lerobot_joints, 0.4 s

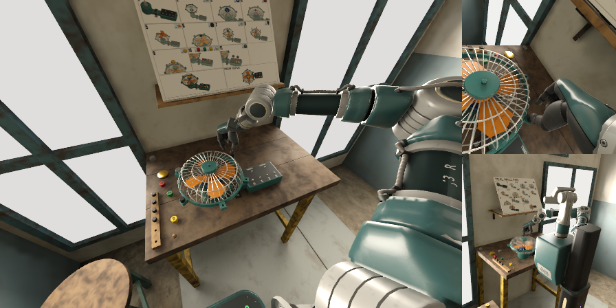R joints 124 60 -124 111 95 -47 19, 486 -172 138, -1 2 -100, 86 51 0, 10, tips 15 29 125, 15 64 125, 7 43 71, -9 40 64, -21 39 57. Torso joints 562. Base. Head -21 43. Camera 70 -33 498, 71 -26 -66, -36 -93 -2
{"j1.pos": 123.7, "j2.pos": 59.9, "j3.pos": -123.6, "j4.pos": 111.4, "j5.pos": 95.3, "j6.pos": -47.0, "j7.pos": 19.4, "grip.pos": 10, "thumb_x.pos": 14.8, "thumb_y.pos": 29.1, "thumb_z.pos": 124.7, "index_x.pos": 15.0, "index_y.pos": 64.4, "index_z.pos": 125.4, "middle_x.pos": 6.7, "middle_y.pos": 43.2, "middle_z.pos": 71.2, "ring_x.pos": -9.5, "ring_y.pos": 39.8, "ring_z.pos": 64.1, "little_x.pos": -21.3, "little_y.pos": 39.2, "little_z.pos": 56.9, "t1.pos": 561.5, "forward.pos": 0.0, "left.pos": 0.0, "turn_left.pos": 0.0, "pan.pos": -20.8, "tilt.pos": 43.5}

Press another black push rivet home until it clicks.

{"j1.pos": 121.9, "j2.pos": 60.0, "j3.pos": -124.2, "j4.pos": 111.6, "j5.pos": 93.4, "j6.pos": -45.2, "j7.pos": 20.2, "grip.pos": 10, "thumb_x.pos": 14.9, "thumb_y.pos": 29.5, "thumb_z.pos": 124.7, "index_x.pos": 14.9, "index_y.pos": 64.5, "index_z.pos": 125.0, "middle_x.pos": 6.2, "middle_y.pos": 43.2, "middle_z.pos": 73.8, "ring_x.pos": -9.5, "ring_y.pos": 39.9, "ring_z.pos": 65.7, "little_x.pos": -21.4, "little_y.pos": 39.2, "little_z.pos": 58.9, "t1.pos": 561.3, "forward.pos": 0.0, "left.pos": -0.1, "turn_left.pos": 0.0, "pan.pos": -20.8, "tilt.pos": 43.5}
